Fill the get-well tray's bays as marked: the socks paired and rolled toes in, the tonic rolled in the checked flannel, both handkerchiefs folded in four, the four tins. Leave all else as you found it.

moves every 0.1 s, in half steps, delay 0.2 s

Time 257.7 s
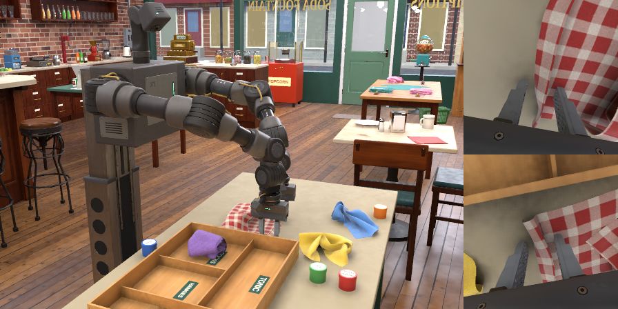C516 R529668582500600500407500536036e481564565 L541667622500600499403500523036e525566674

R492500502 L493500504
hold
hold
hold
L500500500
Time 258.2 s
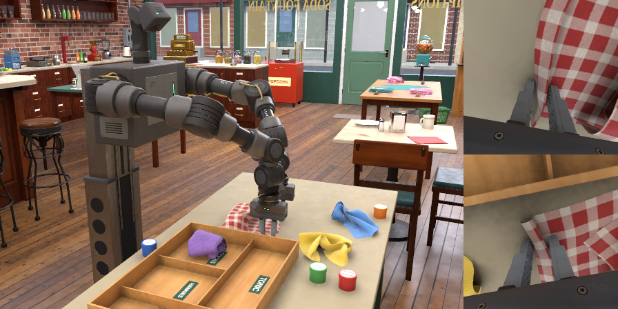C516 R528668582500600500407500536016e480564565 L540667623500600499403500523012e526566674

hold
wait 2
R498490501502502499500 L500492500
R497478502503504501500 L498482501498500501500
R496464500504504500500 L497470502497502502500
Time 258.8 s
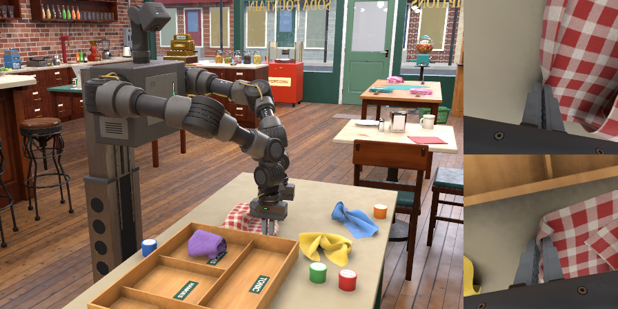C516 R529668582500600500407500536007e480564565 L540667623500600499403500523002e526566674

R490458503504504500500 L493466504497502502500
R488456503503504498500 L490462503496502500500
R486456504502502496500 L487464505496502500500
R483458506502500496500e484464473 L485466507495502499500
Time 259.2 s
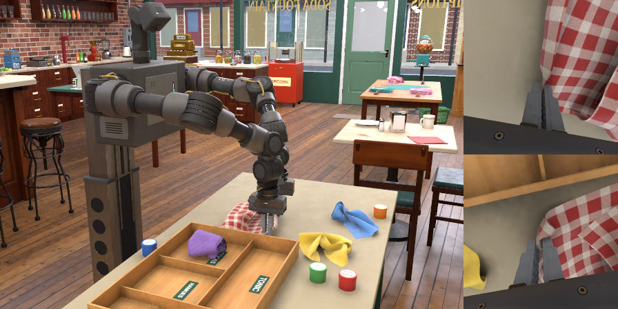C516 R528661582500600502408499538007e479560561 L540662623499600498403500524002e528562677

R480460510502500496500e482462474 L484468508495504496500e512470521
R476462510501500495500 L482468509495504496500
R474464511502500492500 L479470508495504496500
R471468513502500492500 L477474509492502495500
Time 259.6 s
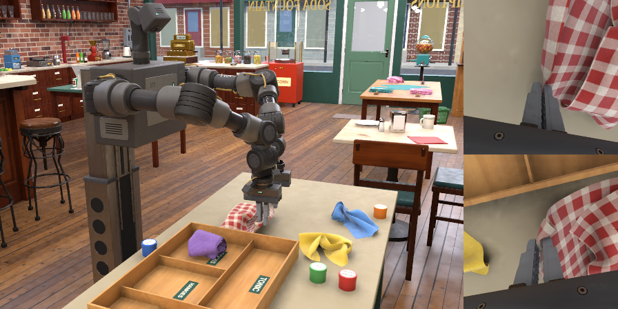C516 R524653584503600504408502539008e475553555 L537655624501600494403502525002e531556682

R471470513504500491500 L476476510491502493500
R469472514503500489500 L472478512493504492500
R466476513500500488500 L473478514492504491500
R464480514500500488500 L471482513492504491500
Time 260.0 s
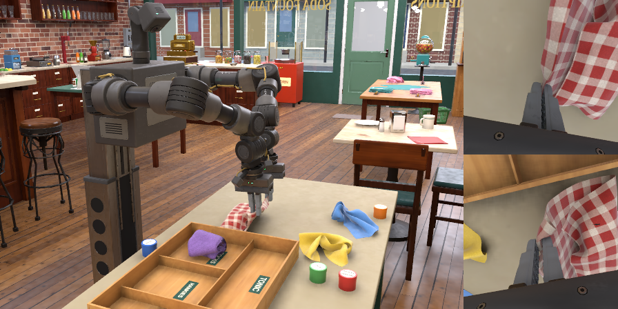C516 R518646586510599505408507539007e470548549 L532650626504599489404507527002e534551687

R464482514499500487500 L471484513491504489500
R463486515499498487500 L468488512493504488500
R461490516498498485500 L469492514492504486500
R461496516500498484500e485496486 L469496514492504486500
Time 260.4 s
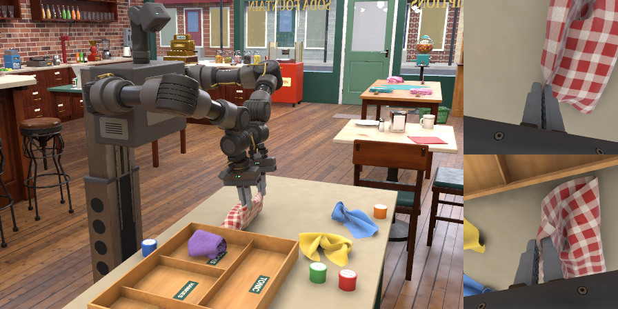C516 R511641590520598505409517539007e463546542 L525645629512598482406517530002e535547691

R461500516498500485500e488498488 L469498514492504486500
R459502518498500485500 L469500514492504486500
R461504516496500486500 L471502513492504486500
R460508515495498484500 L469504511493504485500
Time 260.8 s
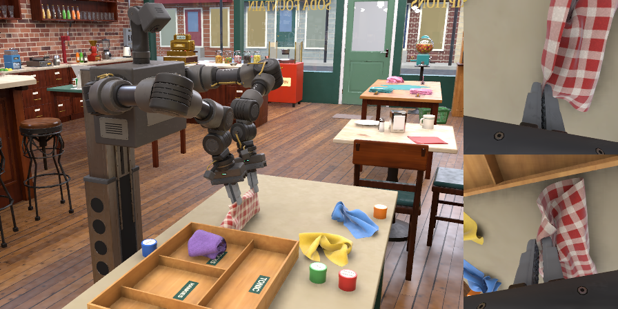C516 R504640593530595504411526538007e461545540 L520645632520595477409526531002e535547691

R463510515495498484500 L471506510493504485500e484498465
R464516514495500484500 L474512511493504485500e482504462
R469522514493500485500 L477516512495502484500e479516457
R472530512495500487500 L477522512495502484500e475524454
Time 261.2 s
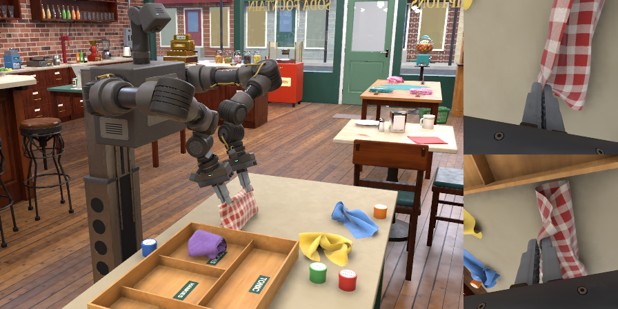C516 R496642596540591502415537536006e462548541 L514645634528591471413537532002e533547687

R477532512495500487500 L482522509496502486500e474524453
R479536508496500489500 L484524508497502488500e473524458
R483538506495500491500e524544532 L484524505498500492500e476526461
R489534504e516536523 L490518503499500494500
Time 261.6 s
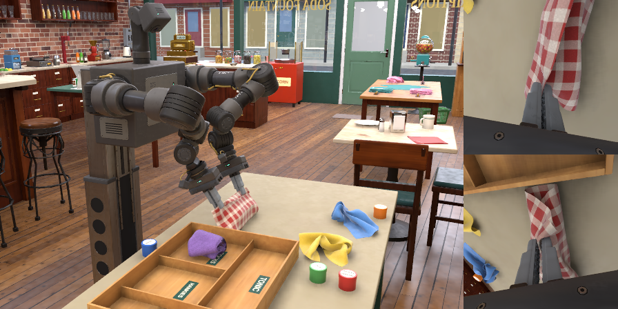C516 R490647599549587498419547535006e468555547 L509649636537587467418547532002e529551678

R495526503499500498500e506524510 L495514503498500497500
R498512501e500510500 L499504503499500498500
Re499504498 L498502501
hold
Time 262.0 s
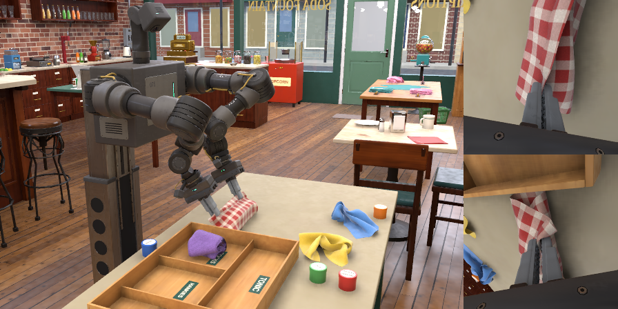C516 R488654600553585496421551534006e472563551 L507654637541584465420552531002e525556672

L498500501
hold
hold
R498502501 L497502502
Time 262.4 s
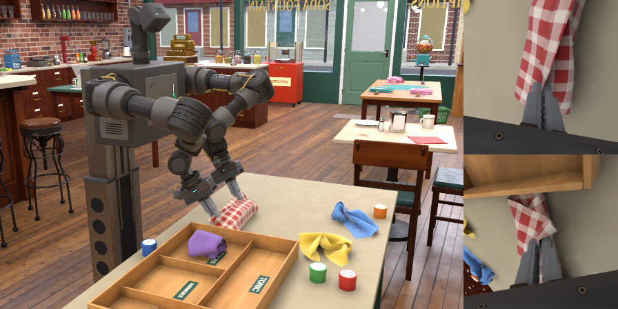C516 R487654600553585496421551534006e472563551 L507654637541584465420551531002e525556672

R494504501 L495504503
R492506502 L493506504
R490506503 L493506504
R491506505 L490508503
R493506504 L492506502
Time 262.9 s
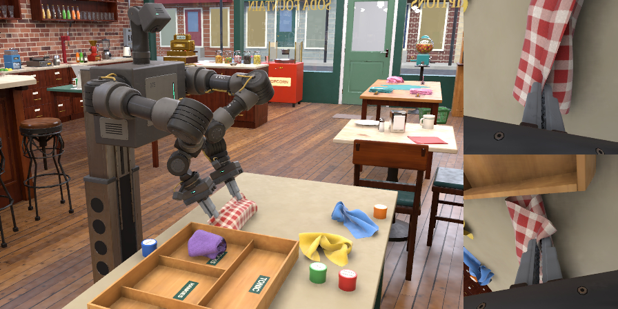C516 R486655600553585496421551534006e472564551 L506654638541584465420552531002e524556671

R494504501 L495504503
L497502502
R498500501 L497502502
hold
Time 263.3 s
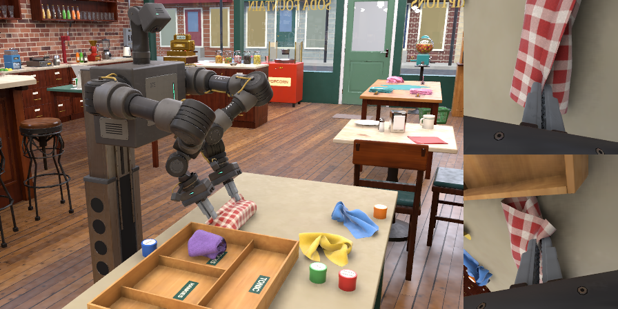C516 R485657601553585496421551534006e473565554 L505656638541584465420552531002e523558670

hold
hold
R500500500499500498510 L500500500500500500514
hold
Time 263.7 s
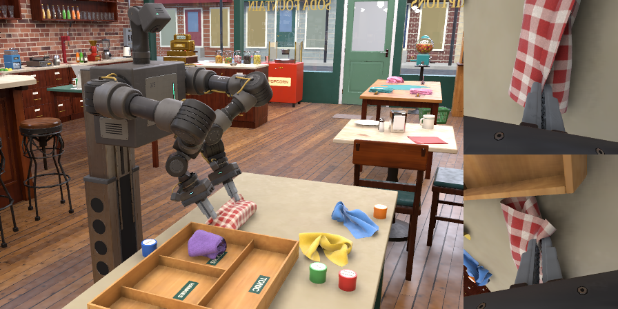C516 R485657601553585496421551534006e474565554 L504656638541584465420552531002e523558669

R500500500
hold
R498500501500500500510 L500500500500500500510
R497502502 L497502499
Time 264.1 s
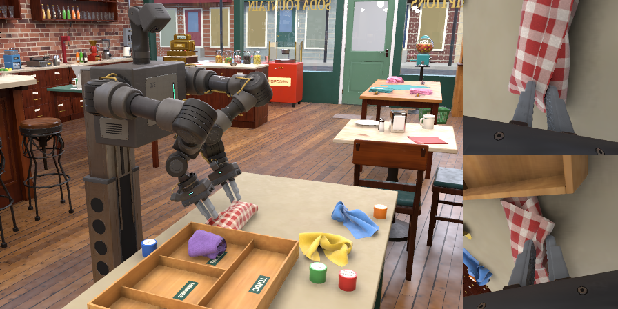C516 R485657601553584496421552533016e475565555 L504656638541584465420552531016e523558669

R497500502 L495500503
R494498501 L493498504
R491492501502500503500 L494492506501500502500
R487486501503500510500 L491486508502500508500
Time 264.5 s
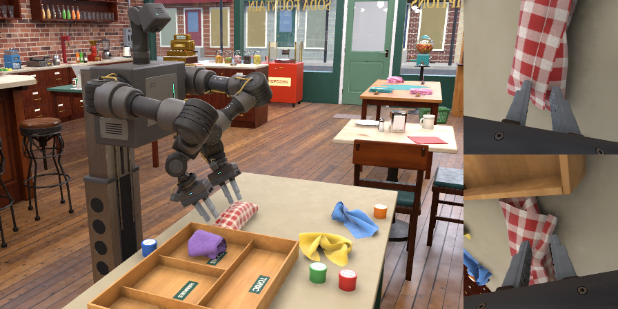C516 R484657601553584496421552533026e476565557 L504656639541584465420552531026e522558669

R484478500505502513500 L486478508505500513500
R483474503508500516500 L486474511506500517500
R488476503505500513500 L489476509505500516500
R492488502
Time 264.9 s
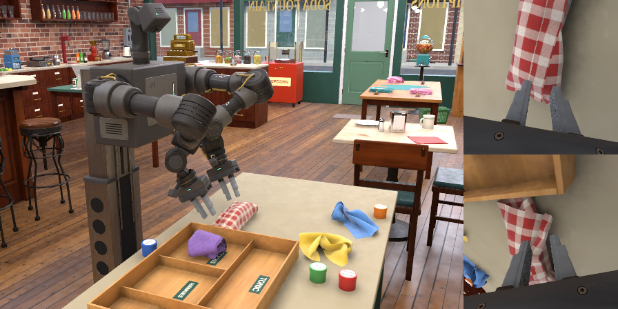C516 R481653601548588498418545535026e474562554 L501653640536588468417546532026e524555671

R497496502501500502500
hold
L500500500
hold
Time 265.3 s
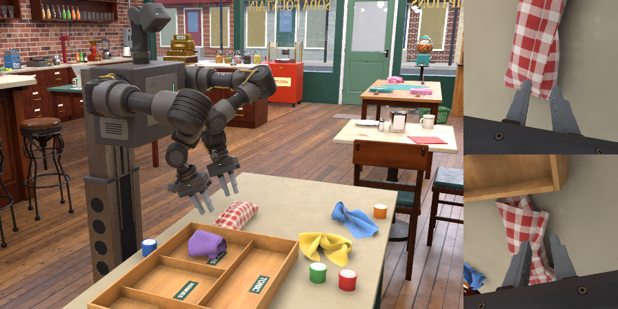C516 R480651601544590500416541536026e472558551 L501650641531590469415541533026e527552676

R503498501501500502506 L501498502500500500504
R507490500500500504500 L505488509504504502500
R513480499501502509515 L512476516507508508508
R519468500499502514500 L523464526512514512500
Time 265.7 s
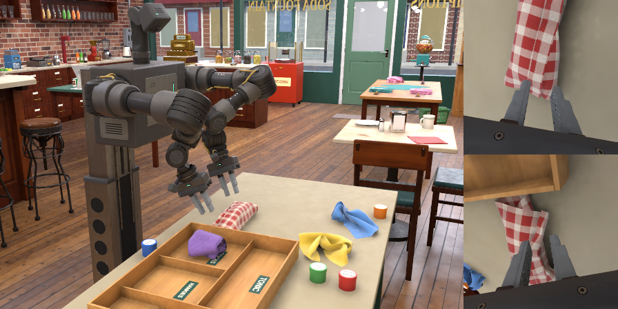C516 R481650601542591501415539536028e471557550 L501649641530590470415540534030e528551677

R525462506500502519509 L529456536513518513504
R528464509501502521500 L532452541514520515500
R530474510501502521509 L534458545514522512500
R529486513501502521500 L538464547516524511500e521462590
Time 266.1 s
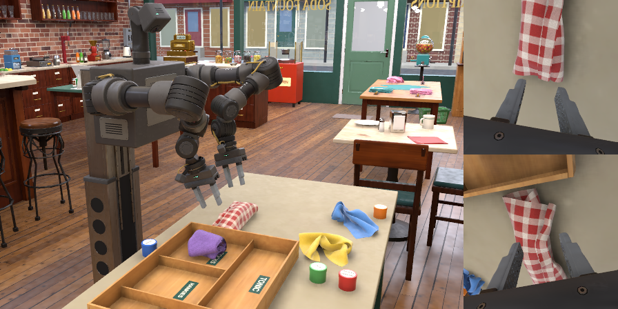C516 R485644602531595500412529538050e470546550 L506641648519595475416529547040e536543695

R529496517501502518509 L539470549515526510503e515466584
R530500519500500516500 L541474552514528508500e509472576
R531502524500500516507 L541476557516528507500
R532500525499500514500 L543476556515530505500
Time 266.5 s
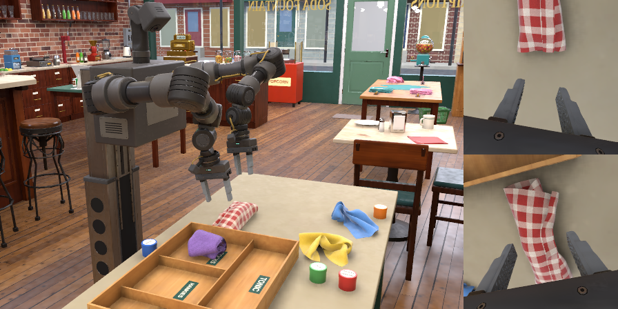C516 R491642605520598501410518539068e472543552 L513635657510598482424519562043e539537708

R531502528499502514507 L543480556515530505500
R529502529499502514500 L544484558512530504500
R528502532500500512506 L543486560512532504500
R530504534501500509500 L542490559513532502500
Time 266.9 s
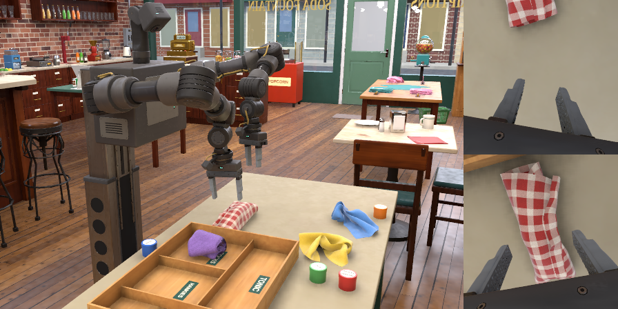C516 R498642611507600500408507539082e478543561 L523630670502600491440508580043e540532726

R528504535501500509500 L541492557512532500500
R521504527500500507500 L534494545507526500500e493486532
R514502520499500505500 L522498533505518501500
R506502510 L512500516504510500500
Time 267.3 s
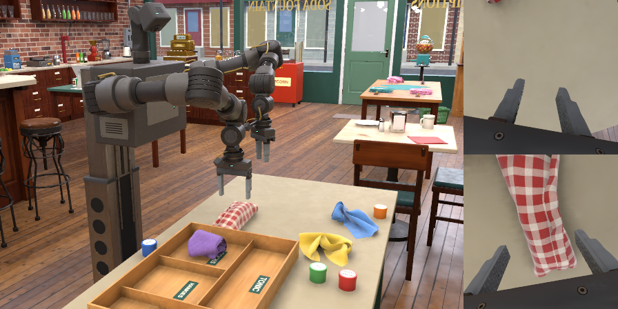C516 R503643617501600500408501539088e482544568 L532628681500600498459502591043e539530735

R502500503500500500503
L499498498
hold
hold
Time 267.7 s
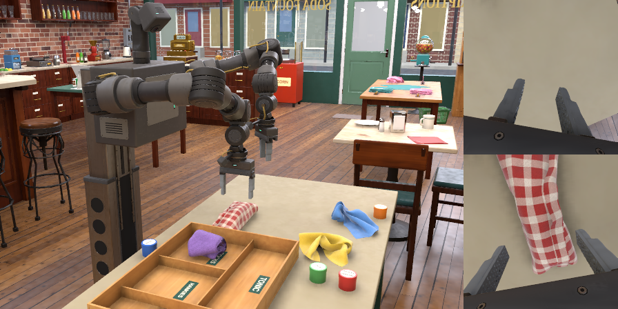C516 R504643619499600500408500539091e483544570 L533628683500600500463500593043e539529736

hold
hold
hold
R502506499500500500491
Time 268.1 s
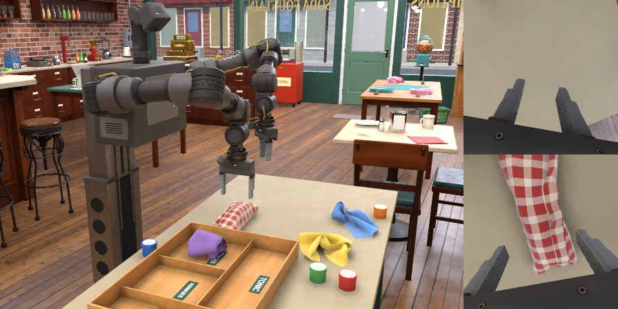C516 R504643619500600500408500539091e483544570 L533628683500600500463500593043e539529736

R503514501500500500479
R504522502
R507528503500500500477
R504530502e505518509
R501530502e505516509
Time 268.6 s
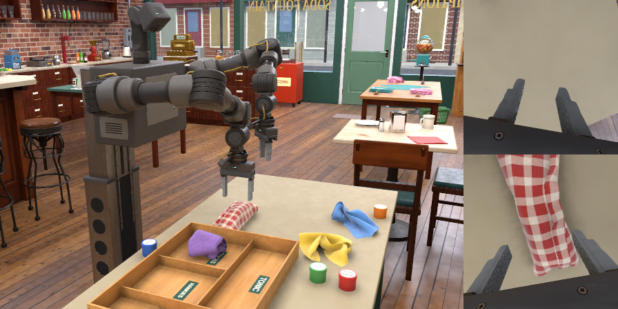C516 R505647619500600500408500539068e484548571 L533628683500600500463500593043e539529736

R500530500
R500532500
R498532501
R500530500
